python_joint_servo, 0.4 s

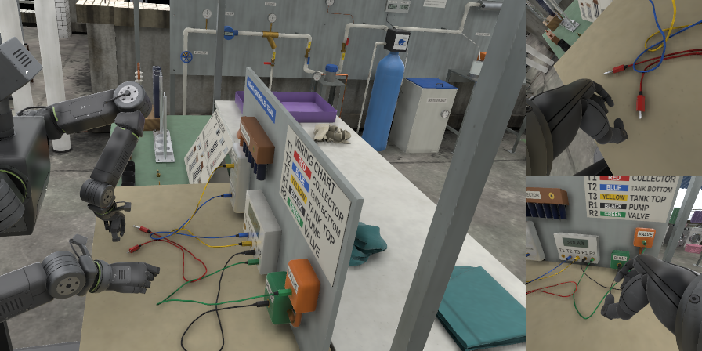R joints 113 122 -115 142 -99 34 -137, 373 -309 190, 29 60 -74, 96 -20 21, 15, tips 14 20 91, 14 59 91, 6 36 62, -8 34 55, -18 33 50. L joints 112 1 -129 132 -95 72 24, 309 46 42, 7 -26 -96, -24 -94 24, 15, tips 14 -20 91, 15 -59 91, 6 -36 62, -8 -34 55, -18 -33 50. Torso joints 676. Base. Camera 377 -1122 879, 27 85 -46, 96 -25 10
right.servo_j([1.970, 2.122, -2.014, 2.472, -1.723, 0.590, -2.398])
right.gripper.move(0.015)
right.move_thumb(0.014, 0.020, 0.091)
right.move_index(0.014, 0.059, 0.091)
right.move_middle(0.006, 0.036, 0.062)
right.move_ring(-0.008, 0.034, 0.055)
right.move_little(-0.018, 0.033, 0.050)
left.servo_j([1.953, 0.015, -2.243, 2.300, -1.663, 1.250, 0.421])
left.gripper.move(0.015)
left.move_thumb(0.014, -0.020, 0.091)
left.move_index(0.015, -0.059, 0.091)
left.move_middle(0.006, -0.036, 0.062)
left.move_ring(-0.008, -0.034, 0.055)
left.move_little(-0.018, -0.033, 0.050)
torso.move(0.676)
base.move(0.000, 0.000, 0.000)

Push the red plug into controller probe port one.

right.servo_j([1.971, 2.122, -2.013, 2.472, -1.724, 0.591, -2.396])
right.move_index(0.014, 0.059, 0.092)
right.move_middle(0.006, 0.036, 0.061)
left.servo_j([1.983, 0.144, -2.362, 2.435, -2.121, 1.157, 0.131])
left.move_ring(-0.008, -0.034, 0.056)
left.move_little(-0.017, -0.033, 0.049)
